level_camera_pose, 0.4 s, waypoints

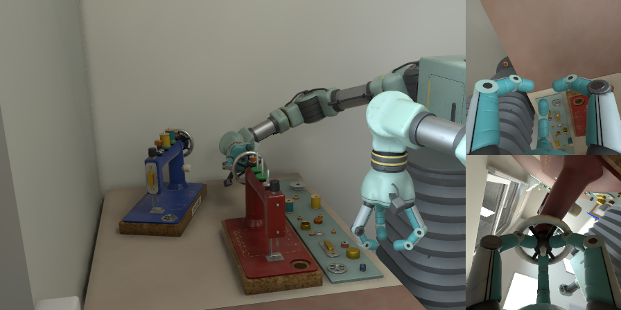R 31 432 1320, 17 0 -98, 98 -1 17, 22, tips 0 -20 132, 17 9 132, -16 9 132. L 259 433 845, 0 100 0, -91 0 -40, 33, tips 0 24 133, 21 -12 132, -21 -12 132. Base. Camera 600, -1 29 96, 100 3 0
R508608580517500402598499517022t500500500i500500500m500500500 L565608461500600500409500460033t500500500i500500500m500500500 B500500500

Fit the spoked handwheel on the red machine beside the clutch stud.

R508608577517500402598499517007t500518487i475487478m525486478
